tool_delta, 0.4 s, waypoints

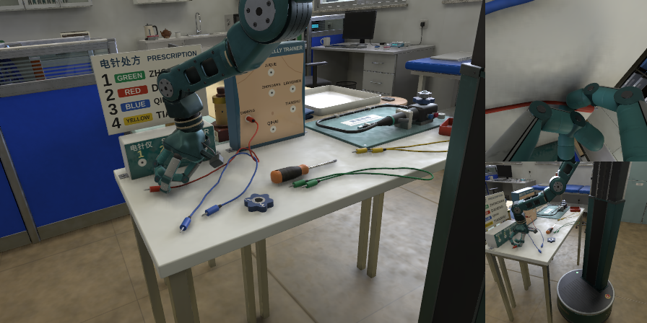R -196 349 681, -48 85 -21, -78 -52 -35, 15, tips 0 29 104, 8 5 136, -8 5 136. Base. Camera 348, -3 39 92, 100 7 0

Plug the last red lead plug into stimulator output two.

R499513466500491515485t500500500i490493491m510494492 B500500500
